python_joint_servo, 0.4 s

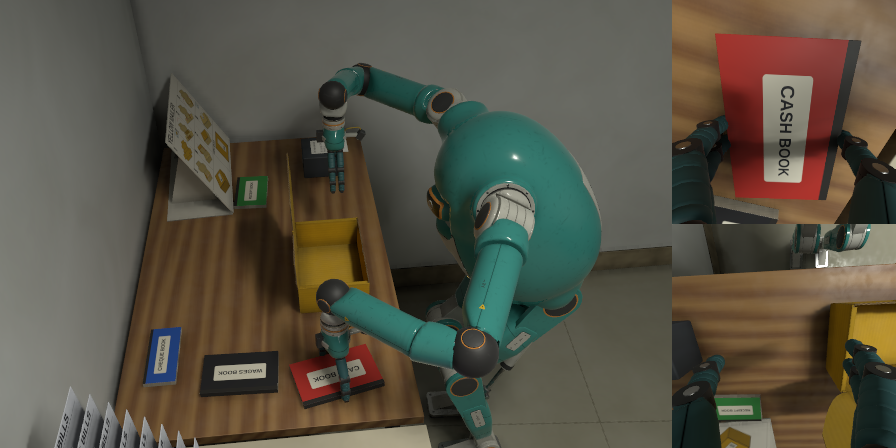R joints 83 75 -33 129 99 -107 -16, 397 -223 162, 1 1 -100, 0 100 1, 126, tips 0 -75 145, 12 74 146, -12 74 147. L joints 54 80 -29 113 80 -90 -35, 451 351 16, 1 0 -100, -22 98 0, 113, tips 0 66 147, 12 -65 148, -12 -65 148. Torso joints 382. Base. Camera 515 1362 1238, -6 -78 -62, -100 9 -3
right.servo_j([1.451, 1.301, -0.582, 2.246, 1.729, -1.869, -0.279])
right.gripper.move(0.126)
right.move_thumb(0.000, -0.075, 0.145)
right.move_index(0.012, 0.074, 0.146)
right.move_middle(-0.012, 0.074, 0.147)
left.servo_j([0.936, 1.398, -0.509, 1.965, 1.396, -1.568, -0.609])
left.gripper.move(0.113)
left.move_thumb(0.000, 0.066, 0.147)
left.move_index(0.012, -0.065, 0.148)
left.move_middle(-0.012, -0.065, 0.148)
torso.move(0.382)
base.move(0.000, 0.000, 0.000)

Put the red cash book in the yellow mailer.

right.servo_j([1.451, 1.303, -0.580, 2.248, 1.731, -1.868, -0.278])
right.move_thumb(0.000, -0.075, 0.146)
right.move_middle(-0.012, 0.074, 0.146)
left.servo_j([0.951, 1.418, -0.493, 1.976, 1.427, -1.590, -0.604])
left.gripper.move(0.098)
left.move_thumb(0.000, 0.026, 0.147)
left.move_index(0.012, -0.033, 0.150)
left.move_middle(-0.012, -0.033, 0.150)
